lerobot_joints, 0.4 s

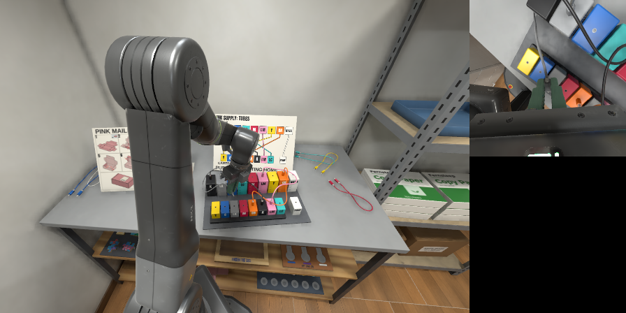R joints 53 29 95 13 63 -66, 285 -336 134, 9 21 -97, 11 -97 -20, 10. Torso joints 427. Base. Head -38 39. Camera -101 -54 681, 62 -48 -62, -61 -79 0
{"j1.pos": 53.4, "j2.pos": 29.2, "j3.pos": 94.8, "j4.pos": 13.0, "j5.pos": 63.3, "j6.pos": -65.6, "grip.pos": 9, "t1.pos": 427.4, "forward.pos": 0.0, "left.pos": 0.0, "turn_left.pos": 0.0, "pan.pos": -37.6, "tilt.pos": 38.5}

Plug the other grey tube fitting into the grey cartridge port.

{"j1.pos": 71.2, "j2.pos": 27.3, "j3.pos": 98.7, "j4.pos": 42.6, "j5.pos": 63.7, "j6.pos": -98.2, "grip.pos": 0, "t1.pos": 427.3, "forward.pos": 0.1, "left.pos": 0.1, "turn_left.pos": 0.0, "pan.pos": -37.6, "tilt.pos": 38.5}
